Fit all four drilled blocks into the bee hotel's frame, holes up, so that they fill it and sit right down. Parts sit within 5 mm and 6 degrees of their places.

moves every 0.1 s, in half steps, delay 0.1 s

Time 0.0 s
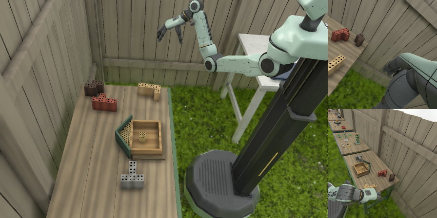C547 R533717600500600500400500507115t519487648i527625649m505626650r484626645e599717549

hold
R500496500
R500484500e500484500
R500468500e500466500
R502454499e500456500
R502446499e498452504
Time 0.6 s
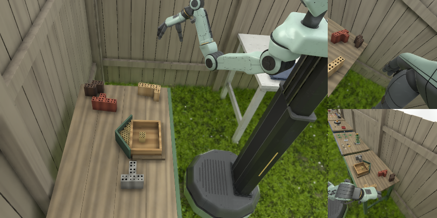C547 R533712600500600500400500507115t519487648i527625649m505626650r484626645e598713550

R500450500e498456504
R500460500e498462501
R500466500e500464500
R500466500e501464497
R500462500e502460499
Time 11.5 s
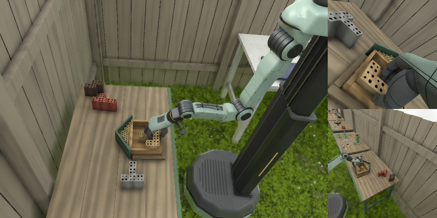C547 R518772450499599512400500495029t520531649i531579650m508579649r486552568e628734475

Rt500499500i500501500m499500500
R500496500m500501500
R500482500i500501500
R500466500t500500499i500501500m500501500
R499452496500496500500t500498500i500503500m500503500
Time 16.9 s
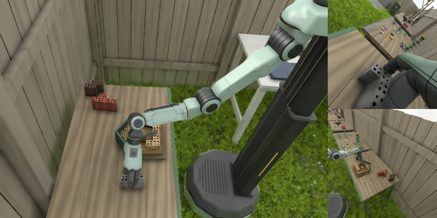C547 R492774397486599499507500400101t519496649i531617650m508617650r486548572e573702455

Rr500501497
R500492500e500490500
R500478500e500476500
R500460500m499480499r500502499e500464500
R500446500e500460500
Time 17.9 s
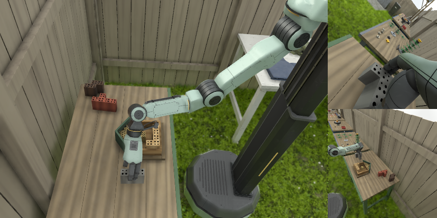C547 R492757397486599499507500400101t519496649i530617650m508617650r486552568e573687455

R500462500e500462500
R500464500e500462500
R501472502e500460500
Re500476500
hold
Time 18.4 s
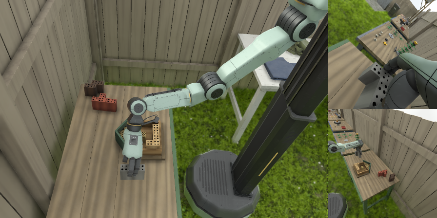C547 R492749397487599499507500400101t519496649i530617650m508617650r486552568e572677455

hold
R499496498
hold
R500494500500502500500
R501490504500506500500
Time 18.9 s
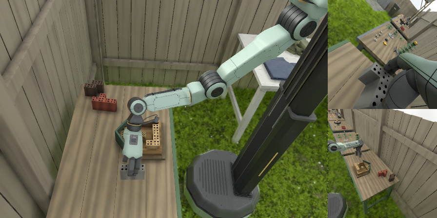C547 R492749397487599499507500400101t519496649i530617650m508617650r486552568e572677455

R504488509500512500500
R506492520500526500500
R510496529498540501500
R512498535498548501500
R511498538500552500500
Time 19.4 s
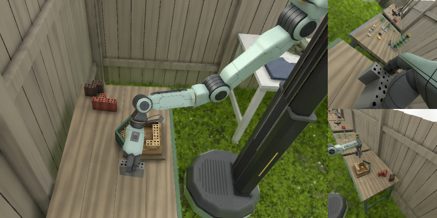C547 R493747401487599502487500401101t519496649i530617650m508617650r486552568e581686459

R510498539500554500500
R510500539500554500500
R510498539501554502500
R511498538503554501500
R511498538500554500500
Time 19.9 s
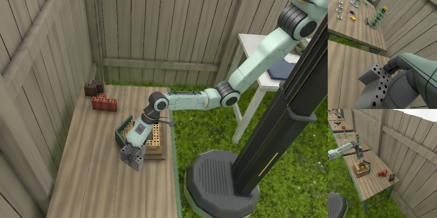C547 R496747414489599508435500424101t519496649i530617650m508617650r486552568e600699464

R510498539500554500500
R510500539503554501500
R510500539503554501500
R510498539500554500500
R510498539500554500500
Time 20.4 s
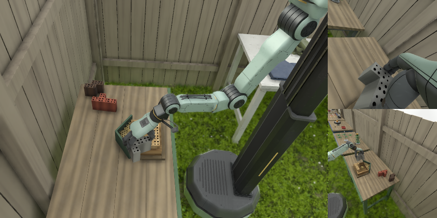C547 R499747425495599512406500466101t519496649i530617650m508617650r486552568e608702465

R510498539502554499500
R510498539502554499500
R510500539502554499500
R510500539502556499500
R510498539502556499500
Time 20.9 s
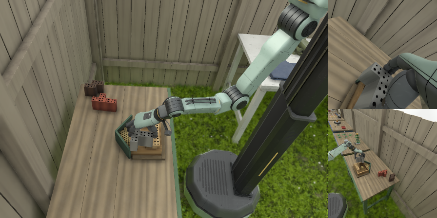C547 R502747436502599512402500518101t519496649i530617650m508617650r486552568e608702463

R508498540503554498500
R508500540503554498500
R510498539502554499500t501536500i500482502
R511498541502554499500
R512500543503554498500
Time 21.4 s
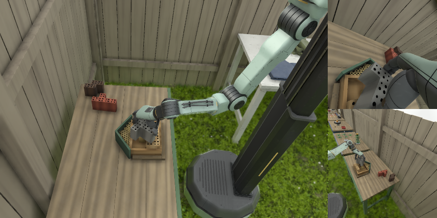C547 R504747447508599510424500565101t519497649i531617650m508617650r486552568e602700461

R509498542502554499500
R509498542501554497500
R509498542501554497500
R510498539502554499500
R510498537502550499500
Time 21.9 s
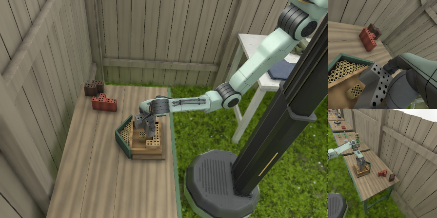C547 R507747459513599504467501594101t519497649i531617650m508617650r486552568e593695460

R508498533502542499500
R506500523501528497500
R502500511500514500500
R502500503500506500500
hold
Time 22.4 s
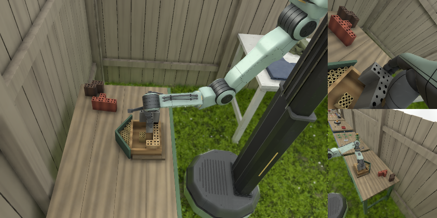C547 R509748465514599500494500600101t519497649i531617650m508617650r486552568e588692461

hold
R500500500502498499500
R499510503
R501518504
R501518504
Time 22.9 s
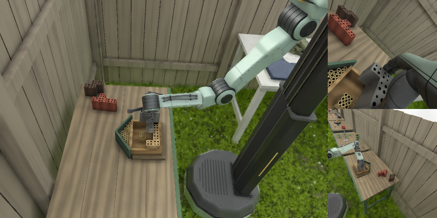C547 R509749465514599501494500600101t519497649i531617650m508617650r486552568e588692461

R500516500
R502524499
R503534498
R502532499
R500522500
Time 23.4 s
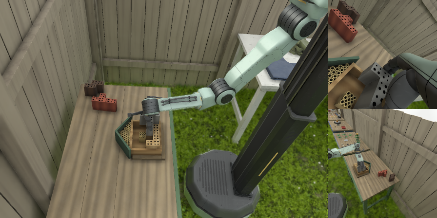C547 R509757465515599501494500600101t519497649i531617650m508617650r486552568e588692461

R500510500
hold
hold
R500520500
R500544500
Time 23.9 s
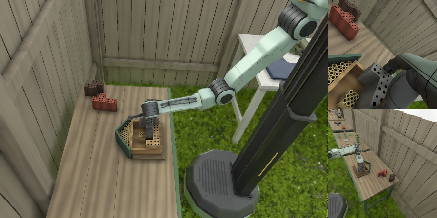C547 R509760465515599501495500600101t519497649i531617650m508617650r486552568e588691461

R500548500t502535500m498480499
R500540500
R500528500
R500514500
R500504500
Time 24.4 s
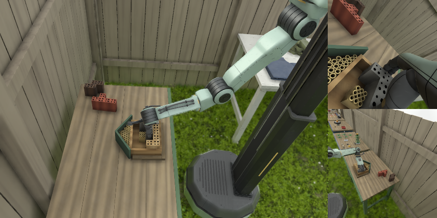C547 R509771465515599501495500600101t519496649i531617650m507616650r486552568e585689460

hold
hold
R500500500t501518502i500491502m500490501
Rt499500500i500499500m500499500
Rt500499500i500501500m500501500
R500496500
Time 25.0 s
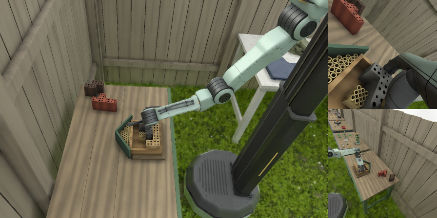C547 R509772465514599501495500600104t519494648i530618650m508617650r486552568e585689460

R500480500t500501500i500501500m500501500
R501464502t500500501i500501500m500501500
R501460502t500498501i500502501m500505500r500500501
R500468500t500495499i500502500m500505500r500498505
R500482500t500497499i500503500r500497508
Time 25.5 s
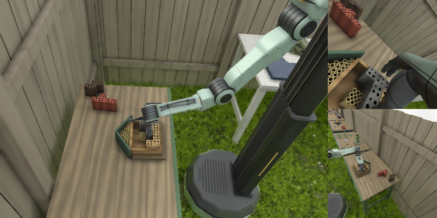C547 R509764465514599501494500600112t519490648i530621650m508622650r486551569e587691461

Rr500497508
Rr500499506
Rm501500500r500500504
R500498500498498501500t500503501i500498500m501499500r500500503
R499486503498494501500t500507501i500495500m500495500
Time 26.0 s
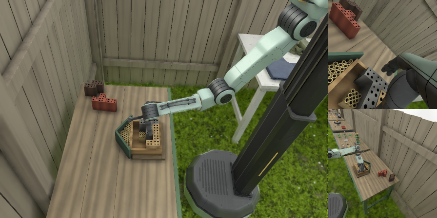C547 R509763465514599501494500600114t519489648i531623650m508623650r486549579e587691461

R497472507500490500500t500510501i500492500m500492500
R491450511500476500500t500511500i500491500m500490500
R488432518502462499500t500509500i500490500m500489500
R484420523500452500500t500509500i500490500m500489500
R480414528500444500500t500510500i500490500m500489500
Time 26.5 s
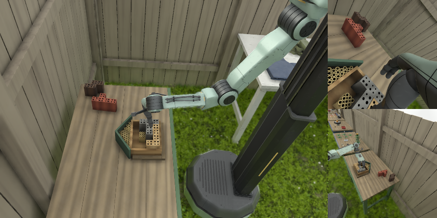C547 R506750468514599504472500596086t519504649i530609650m508610650r486548580e593695463

R478414529500440500500t500509500i500489500m500489500
R478414529500438500500t500509500i500489500m500489500
R478414529500438500500t500508500i500496500m500495500
R478414532501440502500t500501500i500496500m500496500
R480418531501440502500t500502500
